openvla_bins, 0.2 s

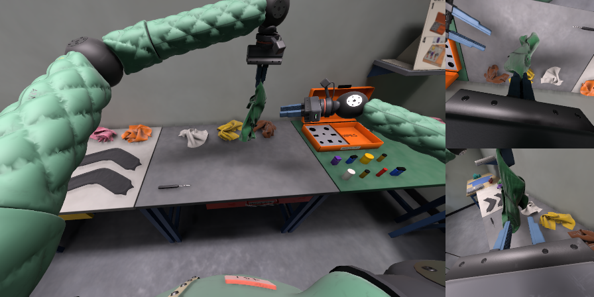R 242 -148 592, -89 -2 45, 35 -66 67, 33. L 137 -240 557, 0 71 70, -100 -1 1, 3. Base. Head -5 44. Camera 1441, 0 -71 -70

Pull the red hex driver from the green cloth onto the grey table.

126 132 134 133 126 138 78 123 119 121 128 108 109 4 128 128 128 128 128
